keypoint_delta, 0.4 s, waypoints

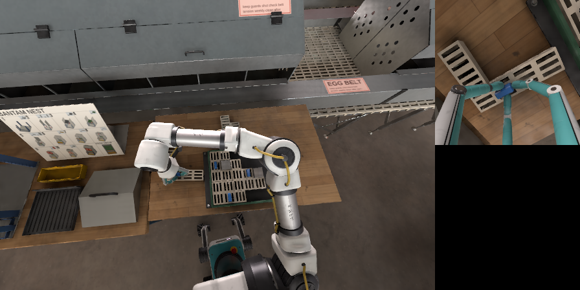R -186 688 115, 0 100 0, 50 0 -87, 18, tips 0 -15 200, 14 8 200, -13 7 200. Base. Camera 720, 0 93 36, 100 0 0

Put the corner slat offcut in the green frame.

R500500500509500485491500515t500515497i494497497m509489497 B500500500
